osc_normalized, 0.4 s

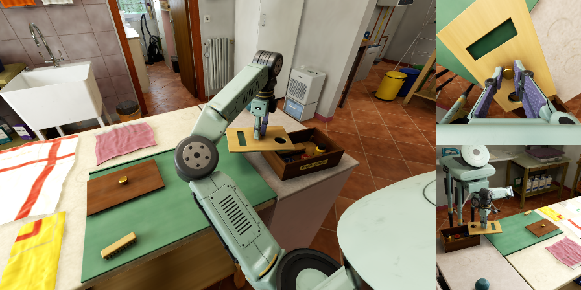R 674 -214 148, 0 0 -100, 59 -81 0, 21. Base. Camera 204 181 567, 71 -34 -62, -45 -89 -3

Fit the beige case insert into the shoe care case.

[-0.137, -0.258, -0.032, -0.007, 0.003, 0.320, 0.74, 0.000, 0.000, 0.000]
